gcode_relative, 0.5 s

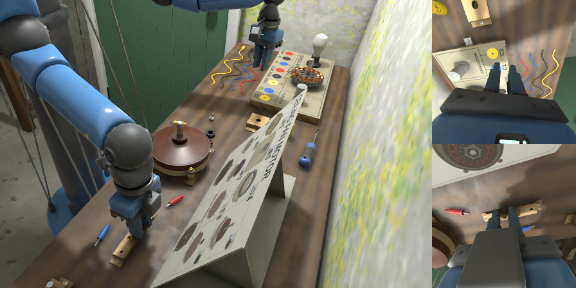R 401 -314 830, 0 0 -100, -6 -100 0, 21. L 459 312 942, 0 0 -100, -94 33 0, 20. Base. Camera 654 -619 1395, -25 72 -65, 92 39 8

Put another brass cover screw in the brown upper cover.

T1 G91 G1 X-0.2 Y0.1 Z-0.3 A0.0 B0.0 C0.0 S0.0
